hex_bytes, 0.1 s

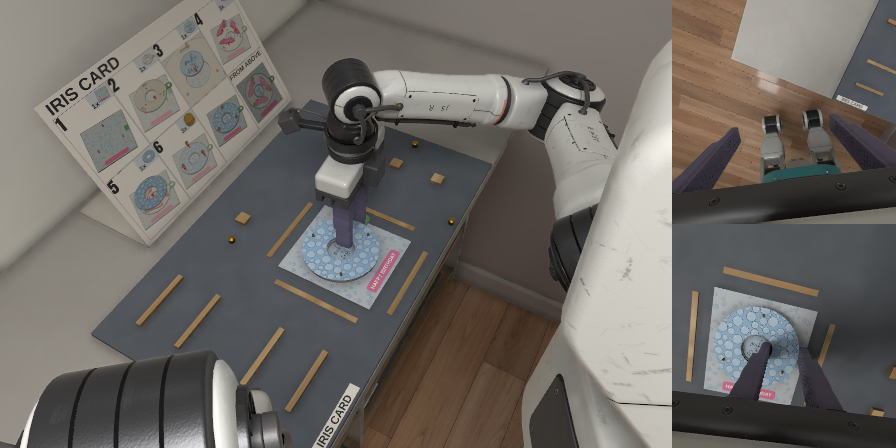R 8 693 562, 0 100 0, 42 0 91, 40. L -65 448 60, 0 100 0, 1 0 100, 128. Base. Camera 718, -2 77 63, 100 2 0

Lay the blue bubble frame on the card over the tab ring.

800800800800800800A56800800800800800800000800800800
